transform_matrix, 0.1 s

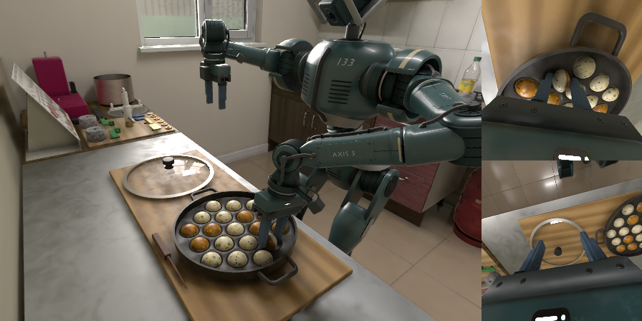R 375 -218 265, 0 0 -100, 0 100 0, 68. L 475 193 51, 18 0 -98, 98 -2 18, 35. Base. Camera 828 568 508, -52 -73 -45, -82 57 2
right matrix: -1.000 0.000 0.000 0.375 0.000 1.000 -0.001 -0.218 0.000 -0.001 -1.000 0.265; gripper: 0.068
left matrix: 0.019 0.983 0.185 0.475 1.000 -0.018 -0.005 0.193 -0.001 0.185 -0.983 0.051; gripper: 0.035
base: 0.000 0.000 0.000

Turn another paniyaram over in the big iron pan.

right matrix: -1.000 0.000 -0.001 0.375 0.000 1.000 0.000 -0.218 0.001 0.000 -1.000 0.265
left matrix: 0.018 0.996 0.084 0.460 1.000 -0.018 -0.007 0.193 -0.005 0.084 -0.996 0.061
